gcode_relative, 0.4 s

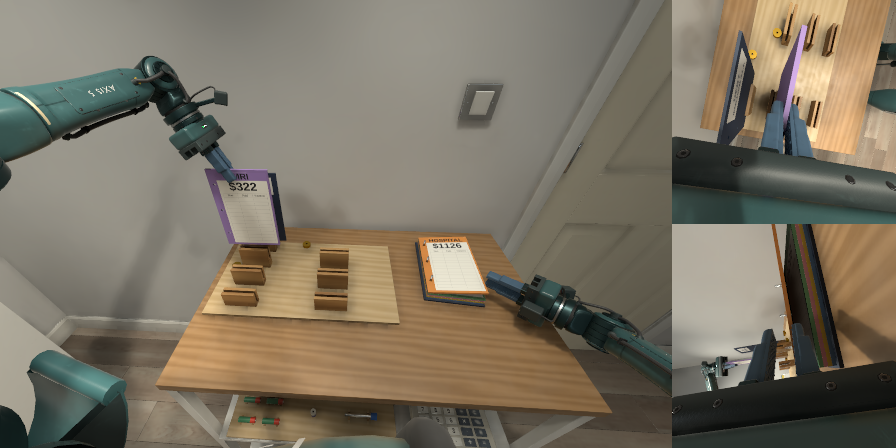R 631 -223 841, 51 85 -14, 5 -19 -98, 19. L 539 405 1081, 10 -45 -89, -97 -25 2, 4. Base. Head 17 37. Camera 113 26 1337, 76 24 -60, 30 -96 0

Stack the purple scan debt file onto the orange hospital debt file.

T1 G91 G1 X-58.1 Y15.8 Z64.0 A4.8 B-9.9 C5.8 S32.4
T2 G91 G1 X-22.1 Y-80.8 Z39.2 A-4.0 B7.9 C2.7 S0.4
